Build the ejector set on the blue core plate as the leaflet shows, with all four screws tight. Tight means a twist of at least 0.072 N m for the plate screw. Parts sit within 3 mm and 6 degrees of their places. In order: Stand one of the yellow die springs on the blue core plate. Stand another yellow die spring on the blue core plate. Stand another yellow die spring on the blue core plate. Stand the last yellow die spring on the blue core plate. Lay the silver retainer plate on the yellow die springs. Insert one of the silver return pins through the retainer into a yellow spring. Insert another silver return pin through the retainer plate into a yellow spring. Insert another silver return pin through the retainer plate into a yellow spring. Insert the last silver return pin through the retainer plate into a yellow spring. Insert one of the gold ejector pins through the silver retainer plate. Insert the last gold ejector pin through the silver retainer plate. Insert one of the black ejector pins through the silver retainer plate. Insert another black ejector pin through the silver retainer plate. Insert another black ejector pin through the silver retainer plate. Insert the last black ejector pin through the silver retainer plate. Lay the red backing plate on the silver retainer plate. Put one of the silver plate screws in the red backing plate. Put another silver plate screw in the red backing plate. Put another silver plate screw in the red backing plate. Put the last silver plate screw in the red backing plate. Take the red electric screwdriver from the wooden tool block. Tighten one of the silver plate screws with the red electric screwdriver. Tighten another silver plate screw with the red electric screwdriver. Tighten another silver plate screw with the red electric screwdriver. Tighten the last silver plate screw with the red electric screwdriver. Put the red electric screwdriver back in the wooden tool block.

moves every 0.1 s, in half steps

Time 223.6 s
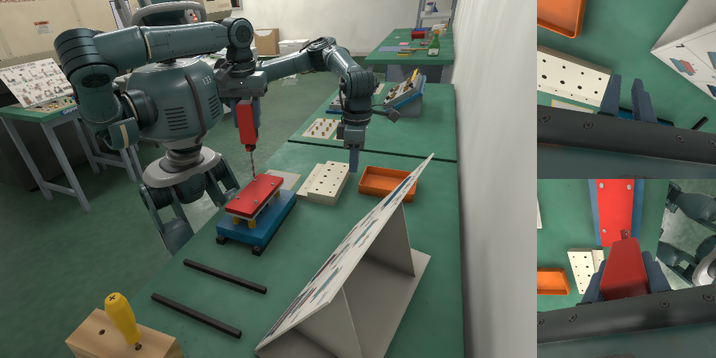C531 R484572435500600502402500521042e419519397 L551604425500600500469500405016e542544500

R505490435
R506496412e478514477
R506498410e478514479
R504498419e484514482
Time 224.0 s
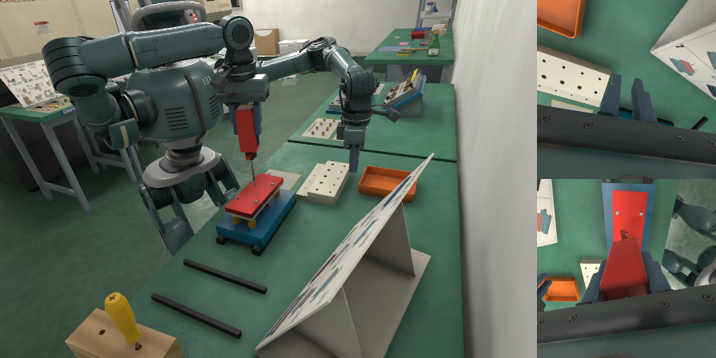C531 R486571418500600502402500521042e415521393 L551604425500600500469500405016e542544500

R502504443e491512487
R503508468
R501504486
hold
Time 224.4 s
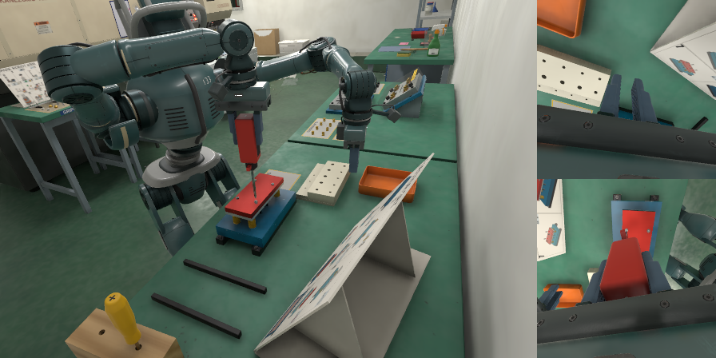C531 R486573409500600502402500521042e413524391 L551604425500600500469500405016e542544500

R500498500
hold
hold
R500504500
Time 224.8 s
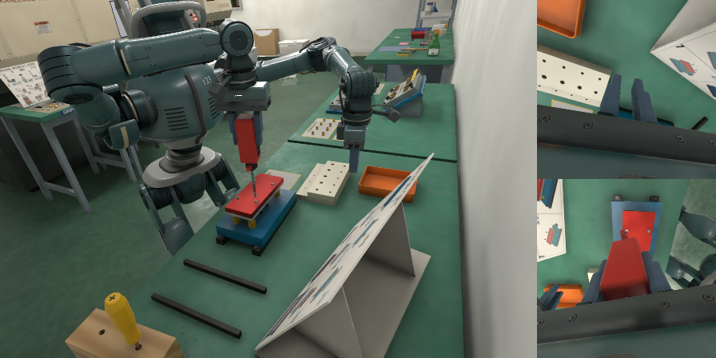C531 R486573409500600502402500521042e413524391 L551604425500600500469500405016e542544500

R500510500
R499510499
R499510499
R500512500
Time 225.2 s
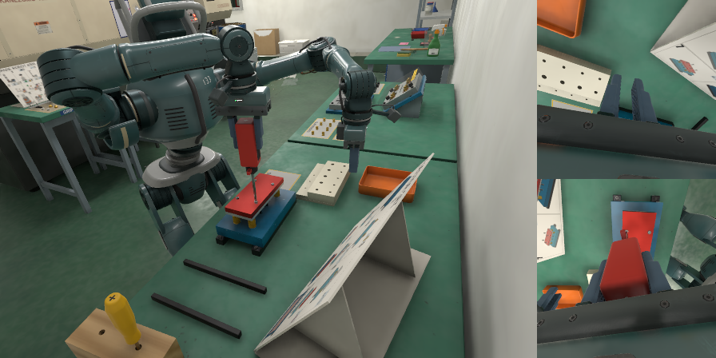C531 R486575409500600502402500521042e413525390 L550604425500600500469500405016e542544500

R501514499
R501514499
hold
hold
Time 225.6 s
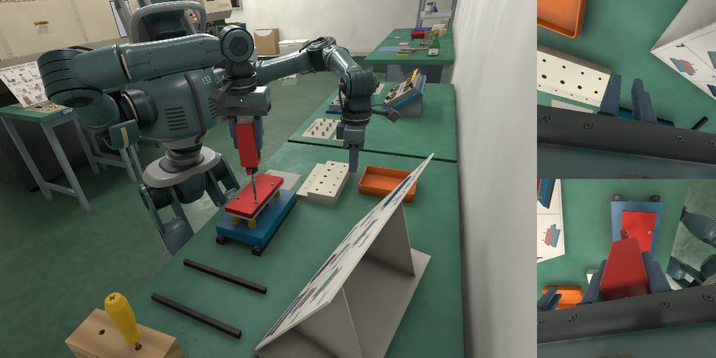C531 R486575409500600502402500521042e413525390 L550604425500600500469500405016e542544500

hold
R501516499
hold
hold
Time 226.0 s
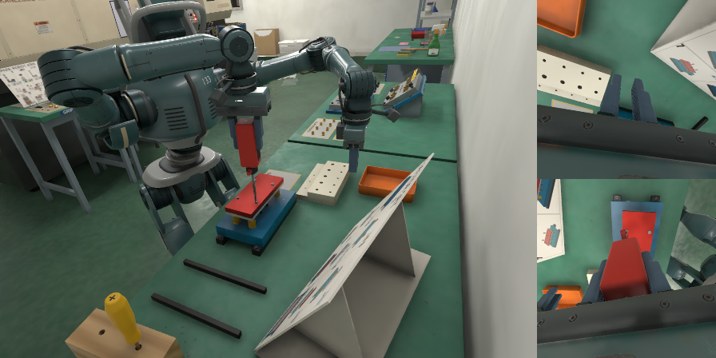C531 R486576409500600502402500521042e413525390 L550604425500600500469500405016e542544500

hold
hold
hold
hold
